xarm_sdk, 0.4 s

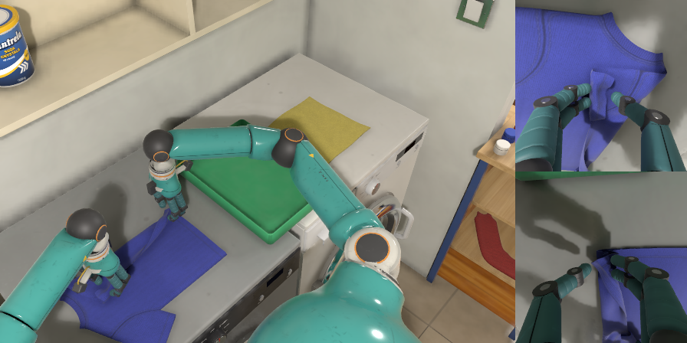R 604 -99 37, 9 0 -100, -100 -2 -9, 28, tips 0 -23 146, 12 22 147, -12 22 147. L 536 134 31, 11 0 -99, 91 40 10, 28, tips 0 23 146, 12 -22 147, -12 -22 147. Base. Camera -121 309 1003, 48 -49 -72, -72 -69 -1
right.set_servo_cartesian([604.2, -99.4, 37.1, -174.7, 0.1, -88.9])
right.set_gripper_position(187)
right.move_thumb(0.0, -22.8, 145.6)
right.move_index(11.5, 21.9, 146.7)
right.move_middle(-11.5, 22.2, 146.8)
left.set_servo_cartesian([536.2, 133.8, 31.0, 174.2, 2.2, 113.2])
left.set_gripper_position(189)
left.move_thumb(0.0, 23.3, 145.8)
left.move_index(11.5, -22.0, 146.8)
left.move_middle(-11.5, -21.7, 146.8)
base.move(0.0, 0.0, 0.0)

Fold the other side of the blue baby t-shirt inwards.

right.set_servo_cartesian([608.7, -98.7, 29.2, -182.5, 0.2, -88.9])
right.move_thumb(0.0, -22.9, 145.6)
right.move_index(11.5, 22.1, 146.6)
right.move_middle(-11.5, 22.3, 146.8)
left.set_servo_cartesian([533.9, 129.1, 27.7, 181.4, -0.7, 113.4])
left.set_gripper_position(190)
left.move_thumb(0.0, 23.4, 145.9)
left.move_index(11.5, -21.5, 146.8)
left.move_middle(-11.5, -21.1, 146.8)
base.move(-0.1, -0.1, 0.0)
